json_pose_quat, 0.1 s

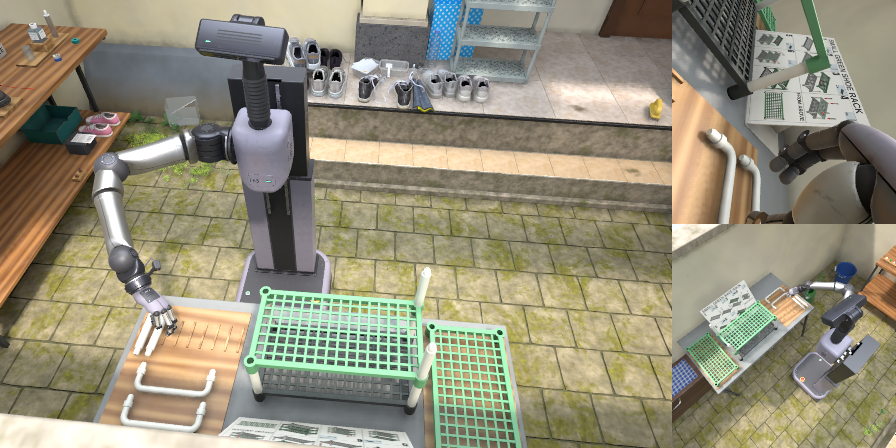R 593 -175 141, 41 7 -91, 44 86 27, 34, tips 12 16 104, 19 62 105, 5 62 105, -8 34 55. Base. Camera 1149 294 1196, -67 -4 -74, -8 100 2
{"arm": {"position": [0.593, -0.175, 0.141], "rotation": [0.194, 0.253, 0.943, 0.091], "gripper": 0.034, "thumb": [0.012, 0.016, 0.104], "index": [0.019, 0.062, 0.105], "middle": [0.005, 0.062, 0.105], "ring": [-0.008, 0.034, 0.055]}, "base": [0.000, 0.000, 0.000]}

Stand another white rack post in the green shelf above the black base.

{"arm": {"position": [0.587, -0.206, 0.114], "rotation": [0.247, 0.174, 0.952, 0.057], "thumb": [0.013, 0.016, 0.104], "index": [0.019, 0.063, 0.105]}}
